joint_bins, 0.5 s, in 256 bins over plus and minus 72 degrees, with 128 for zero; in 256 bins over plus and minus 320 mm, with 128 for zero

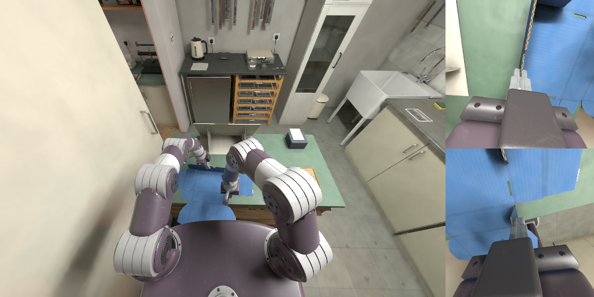R joints -28 38 59 74 -10 10 44, 355 -41 935, 0 -3 -100, -10 -99 3, 0. L joints -4 70 29 45 25 39 -112, 547 97 930, -2 -26 -96, -99 11 -1, 3. Torso joints 922. Base. Head 0 52. Camera 18 1 1791, 62 0 -79, 0 -100 0

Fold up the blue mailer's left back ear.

118 148 121 110 131 132 134 0 128 128 128 128 128 128 128 1 128 128 128 128 128 128
